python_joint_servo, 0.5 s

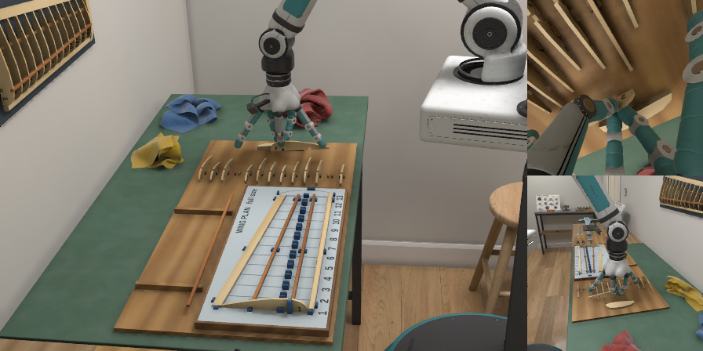R joints -2 35 115 0 31 76, 535 21 54, 0 0 -100, 29 -96 0, 2, tips 0 -8 146, 102 -33 138, 6 8 147, -6 7 147, -101 -33 139. Torso joints 717. Base. Camera -86 1622 840, 34 -82 -46, -93 -36 -5
arm.servo_j([-0.042, 0.603, 2.000, 0.002, 0.537, 1.321])
arm.gripper.move(0.002)
arm.move_thumb(0.000, -0.008, 0.146)
arm.move_index(0.102, -0.033, 0.138)
arm.move_middle(0.006, 0.008, 0.147)
arm.move_ring(-0.006, 0.007, 0.147)
arm.move_little(-0.101, -0.033, 0.139)
torso.move(0.717)
base.move(0.000, 0.000, 0.000)

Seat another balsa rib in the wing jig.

arm.servo_j([-0.168, 0.486, 2.066, -0.001, 0.587, 1.121])
arm.gripper.move(0.000)
arm.move_thumb(0.000, -0.001, 0.141)
arm.move_index(0.090, -0.030, 0.145)
arm.move_middle(0.001, 0.000, 0.142)
arm.move_ring(0.001, 0.000, 0.142)
arm.move_little(-0.100, -0.032, 0.140)
